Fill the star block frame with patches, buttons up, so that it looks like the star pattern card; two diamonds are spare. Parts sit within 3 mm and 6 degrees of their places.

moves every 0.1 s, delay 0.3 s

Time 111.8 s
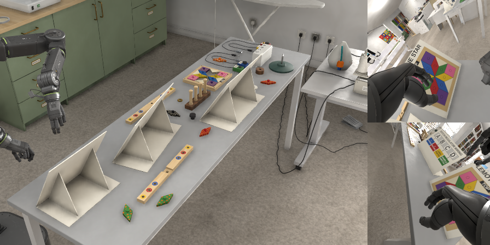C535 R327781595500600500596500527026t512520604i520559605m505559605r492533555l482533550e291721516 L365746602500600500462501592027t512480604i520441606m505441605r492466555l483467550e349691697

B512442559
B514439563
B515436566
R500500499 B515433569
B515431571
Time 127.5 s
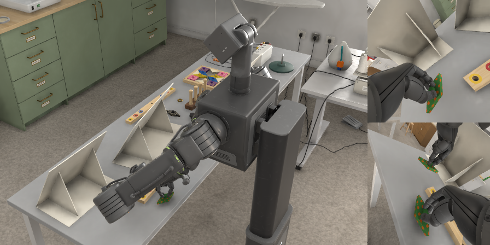C535 R478798561500600500400500504009t513527604i520549605m505548605r492535551l482533547e526732630 L441788545500600500589500455008t513472604i520453605m505450606r491466551l482466547e449714465

R492445542500502500500e510459534 L483432516500517500500
R491448545e515458534 L483432516500516500500
R491449547501502500500e519457533 L483432516500516500500
R490450548e522457530 L483434516500516500500
R491451548500502500500e525458527 L484437516500515500500
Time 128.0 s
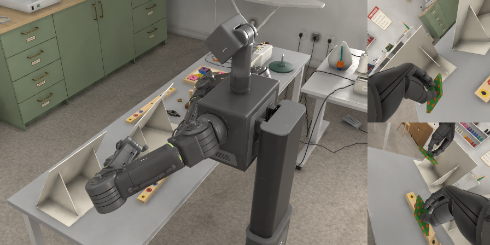C535 R476775574500600499400500506009t513527604i520549605m505548605r492535551l482533547e526718643 L434760551500600500576500435008t513472604i520453605m505450606r491466551l482466547e446699461

R490451548500502500500 L486445514500514500500
R491451548500502500500 L489455511500511500500
R490451548500502500500 L493468507500508500500
R490451548500502500500 L497482504
R490453546
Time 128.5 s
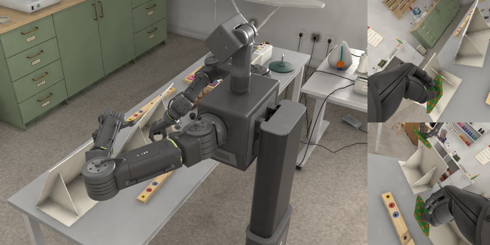C535 R471752595500600500400500509009t513527604i520549605m505548605r492535551l482533547e538697657 L426731558500600500558500419008t513472604i520453605m505450606r491466551l482466547e443687463

R491455544500502500500
R493460539
R494467532e514481503 Lt500494499i500502500
R496477522
R498487512501501500500
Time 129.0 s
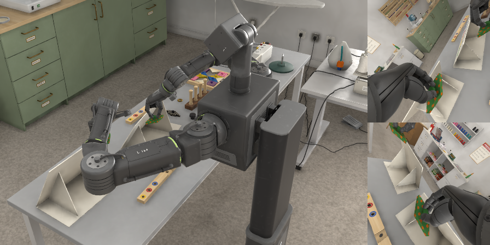C535 R467733615500600499401500512009t513527604i520549605m505548605r492535551l482533547e549686662 L425725559500600500554500416008t513472604i520453605m505450606r491466551l482466547e442686464

Rt501505499i500499500m500497499r499500499
hold
hold
hold
hold
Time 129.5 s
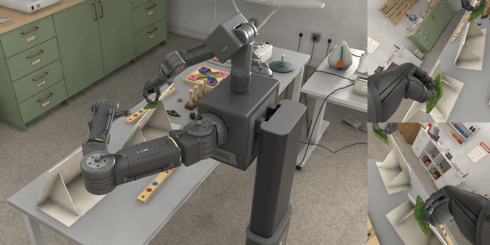C535 R465725622500600500401500513009t513527604i520549605m506548605r492535551l482533547e551682662 L425725559500600500554500416008t513472605i521453606m505450606r491466551l482466547e442686464

hold
R502500499
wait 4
B502495495
B504485487
L502499502500500500500 B507474478
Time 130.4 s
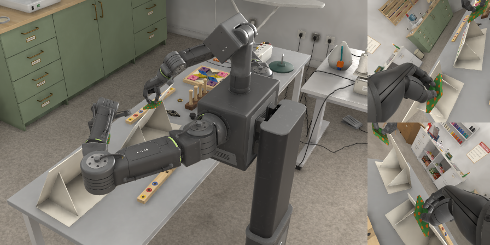C535 R465725622500600500401500513009t514528604i520549605m506548605r491535551l482533547e551682662 L425725559500600500554500416008t513472605i521453606m505450606r491466551l482466547e442686464

Rt499504499l501501499 B510463469
B512454461
B514446455
B515441450
L502499498 B516436446
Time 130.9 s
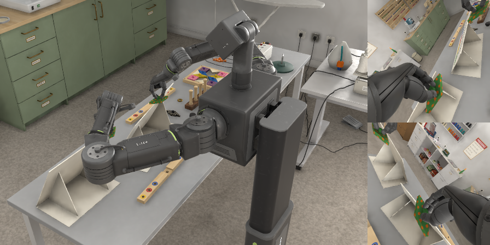C535 R473725636500600501402500519009t514528604i520549605m506548605r491535551l482533546e563682672 L429725575500600500549500413008t513472605i521453606m505450606r491466551l482466547e441686481

B516434444
B516434444
B516436445
B515439448
B514444453
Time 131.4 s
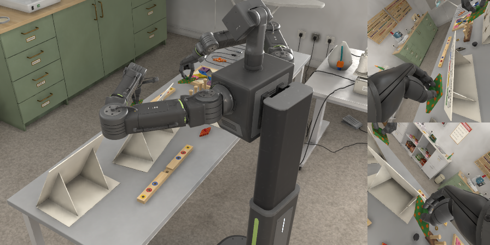C535 R510725685500600500408500539009t513527605i520549605m506548605r491535551l482534546e608682703 L454725635500600500530500405008t513472605i521453606m505450606r491466551l482466547e448686544

B512452459
B511461466
B508471475
B505481484
B503491492
